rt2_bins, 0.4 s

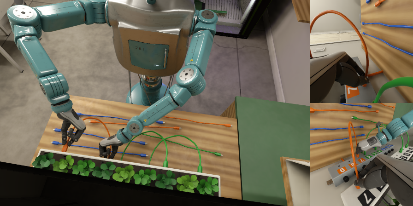R 641 -225 294, 76 -32 -56, 0 87 -50, 0, tips 16 40 125, 16 56 127, 7 45 63. L 661 -102 129, 76 -5 -65, 6 100 -1, 0, tips 17 -37 126, 16 -54 126, 6 -45 63. Base. Camera 764 96 975, -44 -3 -90, -14 99 3

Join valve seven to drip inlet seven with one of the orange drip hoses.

0 135 127 129 128 128 128 255 128 128 128 128 128 128 128 128 128 135 129 128 128 128 128 254 128 128 128 128 128 128 128 128 128 128 128 128
